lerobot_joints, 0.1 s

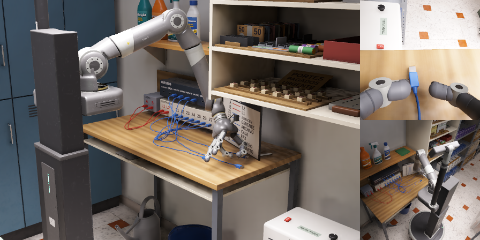R joints 19 61 -7 99 121 -49 61, 486 -409 845, -21 -68 -70, -98 16 14, 22, tips 0 -24 158, 30 125 157, 0 22 160, -30 125 157. Torso joints 851. Camera -931 -1673 1544, 63 72 -27, 75 -66 0
{"j1.pos": 18.8, "j2.pos": 60.7, "j3.pos": -7.0, "j4.pos": 99.0, "j5.pos": 121.1, "j6.pos": -48.6, "j7.pos": 61.0, "grip.pos": 15, "thumb_x.pos": 0.0, "thumb_y.pos": -23.9, "thumb_z.pos": 158.0, "index_x.pos": 30.3, "index_y.pos": 125.0, "index_z.pos": 156.6, "middle_x.pos": 0.0, "middle_y.pos": 21.6, "middle_z.pos": 160.3, "ring_x.pos": -30.3, "ring_y.pos": 124.7, "ring_z.pos": 156.8, "t1.pos": 850.9}

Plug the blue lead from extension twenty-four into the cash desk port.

{"j1.pos": 18.6, "j2.pos": 61.5, "j3.pos": -7.4, "j4.pos": 98.9, "j5.pos": 119.3, "j6.pos": -47.4, "j7.pos": 61.5, "grip.pos": 15, "thumb_x.pos": 0.0, "thumb_y.pos": -23.8, "thumb_z.pos": 158.0, "index_x.pos": 30.3, "index_y.pos": 124.9, "index_z.pos": 156.4, "middle_x.pos": 0.0, "middle_y.pos": 21.9, "middle_z.pos": 160.4, "ring_x.pos": -30.3, "ring_y.pos": 124.6, "ring_z.pos": 157.4, "t1.pos": 850.9}
